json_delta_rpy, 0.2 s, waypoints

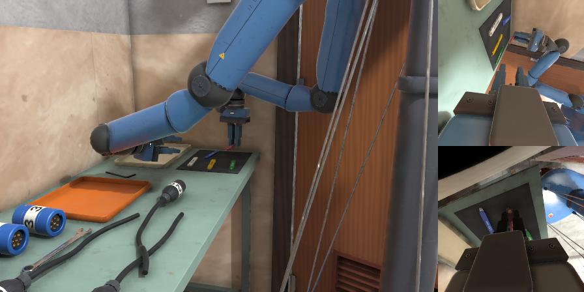R 429 -294 45, 1 1 -100, -100 5 -1, 13. L 506 -7 97, -35 -91 -23, -9 -22 97, 24. Base. Camera -20 928 357, 37 -90 -24, -92 -38 -1

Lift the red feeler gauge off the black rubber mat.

{"right": {"position": {"x": 9.5, "y": 23.9, "z": 16.9}, "rotation": {"roll": 1.5, "pitch": -1.2, "yaw": 6.8}, "grip": 0.00}, "left": {"position": {"x": -0.2, "y": 0.2, "z": 0.1}}, "base": {"forward": 0.1, "left": 0.1, "turn_left": 0.0}}
